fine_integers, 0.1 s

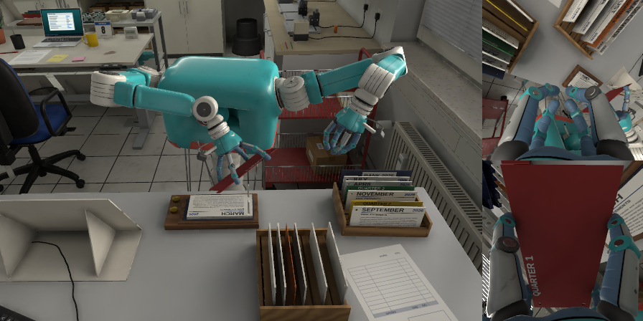R 399 158 950, 22 54 -81, -97 2 -25, 126, tips 0 -82 118, 81 0 118, 0 80 118, -84 0 116. L 345 407 1021, 13 -39 -91, 99 6 12, 18, tips 0 15 123, 16 0 123, 0 -16 123, -15 0 123. Base. Camera 1230 325 1583, -80 -17 -57, -19 98 -2
39881,15758,95040,-18450,17472,2934,12610,0,-8194,11766,8052,0,11843,0,8016,11848,-8364,0,11621,34472,40734,102059,19081,19825,-2738,1767,0,1510,12272,1555,0,12318,0,-1596,12290,-1527,0,12335,0,0,0

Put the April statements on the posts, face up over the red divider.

39063,13042,94212,-17767,20691,2144,12610,0,-7097,12268,6345,-200,12534,0,6856,12368,-6837,-200,12327,31981,45430,99796,16750,22980,-2265,1773,0,1520,12272,1542,0,12320,0,-1601,12314,-1538,0,12333,-6,1,-2
